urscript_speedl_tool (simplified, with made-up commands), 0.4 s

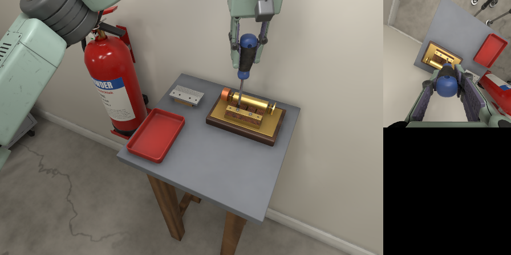R 96 318 441, 0 100 0, -100 0 -3, 31. Base. Camera 547, -4 78 62, 100 5 0

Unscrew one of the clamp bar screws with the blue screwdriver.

speedl(in_tool([0.003, -0.001, 0.003, 0.00, 0.00, 1.82]), a=5)
rq_move(209)
set_base([0.000, 0.000, 0.000])
